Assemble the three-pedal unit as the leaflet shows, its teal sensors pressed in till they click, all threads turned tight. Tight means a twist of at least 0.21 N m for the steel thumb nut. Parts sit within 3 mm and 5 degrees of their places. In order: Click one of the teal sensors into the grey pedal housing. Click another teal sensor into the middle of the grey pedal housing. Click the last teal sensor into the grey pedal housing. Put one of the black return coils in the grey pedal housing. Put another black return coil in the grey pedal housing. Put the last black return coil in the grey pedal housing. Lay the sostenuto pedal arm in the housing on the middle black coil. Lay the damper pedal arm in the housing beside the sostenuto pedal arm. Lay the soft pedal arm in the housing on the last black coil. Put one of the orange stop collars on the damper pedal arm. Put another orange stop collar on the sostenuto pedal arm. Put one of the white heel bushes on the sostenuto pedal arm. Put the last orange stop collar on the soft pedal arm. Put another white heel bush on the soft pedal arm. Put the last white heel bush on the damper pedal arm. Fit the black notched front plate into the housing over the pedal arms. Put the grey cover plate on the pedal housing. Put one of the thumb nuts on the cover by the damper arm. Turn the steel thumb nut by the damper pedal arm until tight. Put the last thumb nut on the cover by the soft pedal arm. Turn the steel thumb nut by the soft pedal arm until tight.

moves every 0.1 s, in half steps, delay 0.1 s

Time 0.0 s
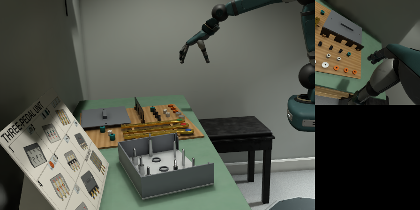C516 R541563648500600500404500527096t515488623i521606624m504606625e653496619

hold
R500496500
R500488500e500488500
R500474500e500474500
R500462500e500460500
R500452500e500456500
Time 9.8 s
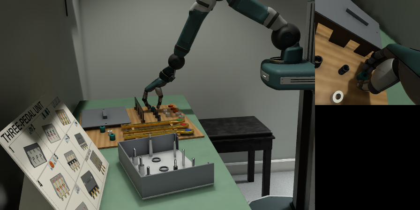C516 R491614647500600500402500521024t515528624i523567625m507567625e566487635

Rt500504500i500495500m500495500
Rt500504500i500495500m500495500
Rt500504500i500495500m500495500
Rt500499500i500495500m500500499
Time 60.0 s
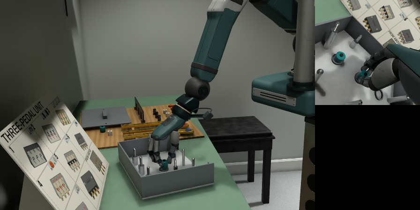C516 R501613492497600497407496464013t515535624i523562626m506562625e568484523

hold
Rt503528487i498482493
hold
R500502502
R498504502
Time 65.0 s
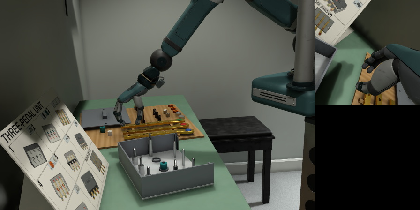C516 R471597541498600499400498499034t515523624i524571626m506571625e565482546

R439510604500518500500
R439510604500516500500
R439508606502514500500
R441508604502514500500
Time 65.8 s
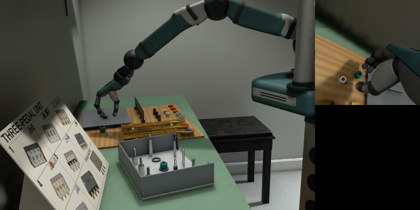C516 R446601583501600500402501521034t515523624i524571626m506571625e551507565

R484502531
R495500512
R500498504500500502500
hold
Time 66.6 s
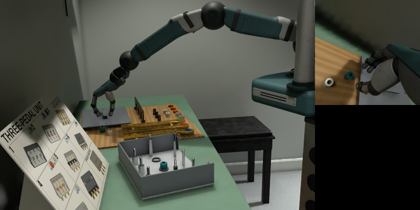C516 R443604586500600500403500522034t515523624i524571626m506571625e550512566

R483550485
R491548489
R498540494
R500522498
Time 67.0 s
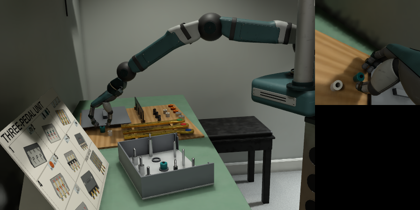C516 R440614584500600500402500521034t515523624i524571626m506571625e547521565

R500508500
hold
Rt500505500i500493500m500495500
hold
Rt500505500i500493499m500495500
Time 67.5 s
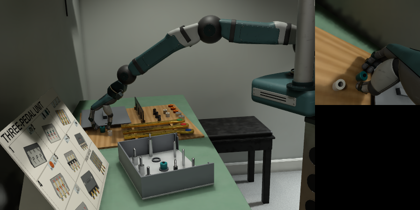C516 R440615584500600500402500521032t515523624i524570626m506571625e547524565

Rt500504500i500493499m500495500
R500500500t500504500i500494500m500495500
Rt500504500i500495500m500495500
Rt500499500i499501500m500494500
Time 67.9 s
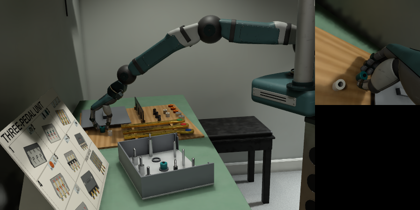C516 R440615584500600500402500521019t515529624i524561626m506564626e547524565

Rm500494500
Rm500497500
Rt501513497i499492498m500496498
Rt502522494i499488497m500494496
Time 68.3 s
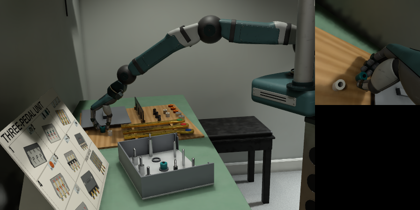C516 R440615584500600500402500521018t515527625i523562626m506558626e547524565

Rt501517496i499491498m500496497
Rt502518494i498491497m499494496
Rt503520493i498489496m499491496
Rt503522492i498488495m499490495
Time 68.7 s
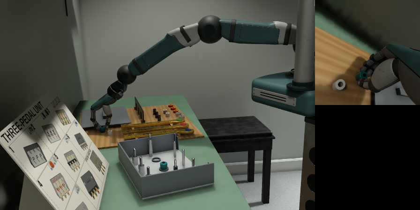C516 R440615584500600500402500521014t514531624i524560626m506559625e547524565

Ri498487495
Rt503522492i497487495
Rt504523491
Ri497486495m500490495
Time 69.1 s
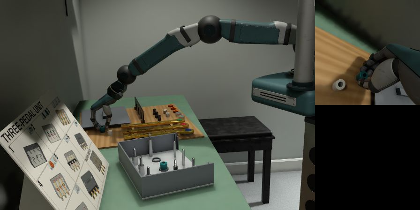C516 R440615584500600500402500521013t514531624i524560625m506559625e547524565

Rt504524491
Rm500489495
R500500502t504525491i496485494m499489495
hold
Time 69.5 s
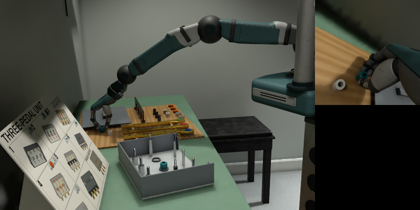C516 R440615584500600500402500521013t514531624i525559626m507559625e547524565

Rt504526490i496484494m499488494
Rt505527490
R502486500t505528489i497483493
R502460498m499488494
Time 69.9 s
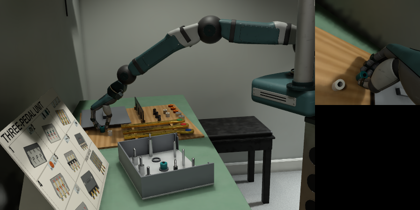C516 R440615584500600500402500521013t515532624i524560626m506559625e547523565

R515440479500496500500
R537438449500492500500t505529488i496482493m499487494
R555444424500490500500
R564450414500488500500
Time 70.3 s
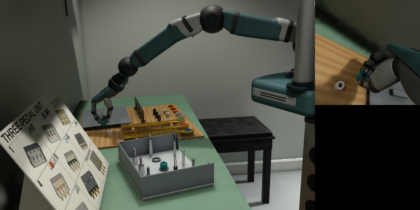C516 R443606579500600500402500518012t515532624i524560626m506558625e549512563

R566454407500488498500
R566456407500486498500
R566456405500486498500
R566456405500486498500
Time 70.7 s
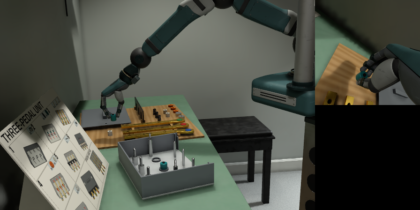C516 R458595559499600501400499508012t515532624i524560626m506558625e560489553

R566454405498486498500
R564454406500484498500
R566458405500484498500
R568466403500482498500
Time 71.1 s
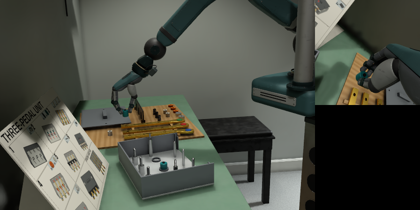C516 R470587543499600500400499499012t515532624i524560626m506558625e568479548

R568480401500482498500
R566498401500482498500
R560518410500482498500
R549534427500486500500
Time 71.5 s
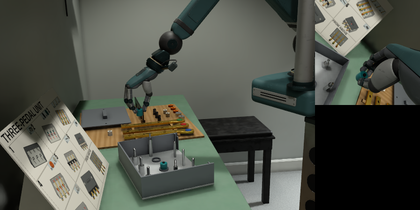C516 R484583525499600500401499486012t515532624i524560626m506558625e577471541

R536552443500490498500
R527564458500492498500
R520570469500494500500
R515574479500496500500
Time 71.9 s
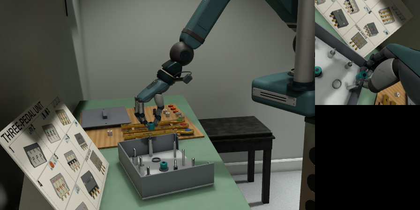C516 R492592513500600500402500478012t515532624i524560626m506558625e575473536

R509574485
R505572492
R504554496i496481492m500488494
R502528498500500502500
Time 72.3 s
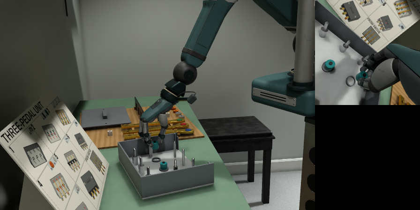C516 R494607510500600500403500476012t515532624i524560626m506558625e568481533

hold
hold
R500498500500500500500
R502504500500500502500
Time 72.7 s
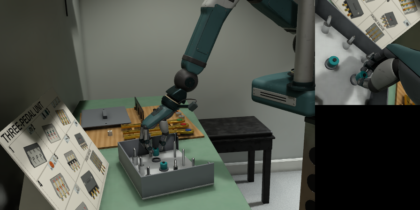C516 R494611510500600500403500476013t516531624i523560626m507558625e566483532

R504512500500498506500
R504520500501498508500
R502520500
R502514500
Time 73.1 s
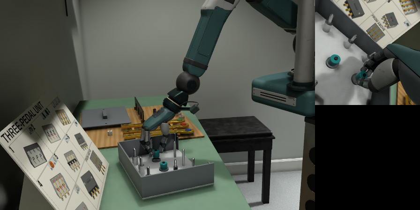C516 R494614510496600500403496474013t516531624i523560626m507558625e564485531

hold
R502502500500500500500
hold
Rt503529488m499489494
